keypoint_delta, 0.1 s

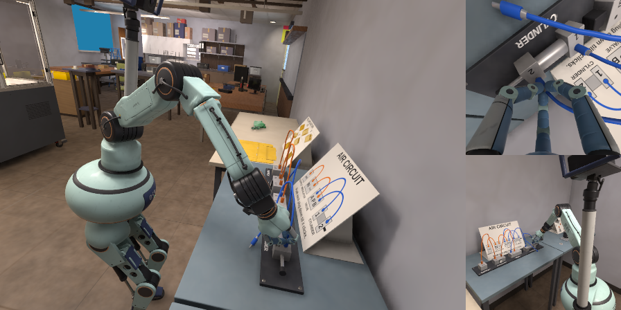R 207 487 508, 53 82 21, 76 -57 30, 4, tips 0 -8 144, 10 5 145, -9 5 145. Base. Camera 572, 4 41 91, 100 -10 0

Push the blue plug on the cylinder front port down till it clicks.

R500511500503497501497503499t500512493i480489487m520489487
